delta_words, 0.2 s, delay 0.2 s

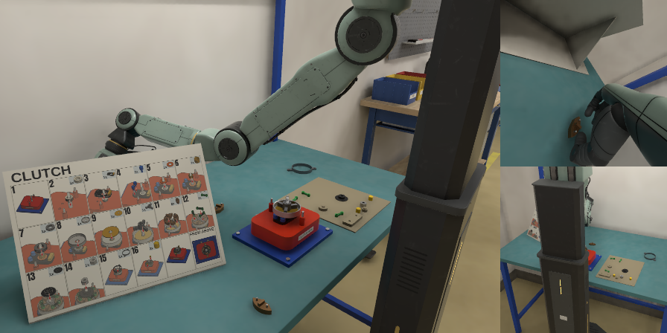R -426 555 979, -24 97 8, -42 -3 -91, 22, tips 22 27 129, 23 85 130, 8 53 89, -13 49 80. Base. Camera 587, 1 39 92, 100 -3 0

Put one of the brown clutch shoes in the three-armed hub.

R left 2 down 16 near 4 ccw 1 close 1t500500500i500500500m500500499r500500500 B500500500
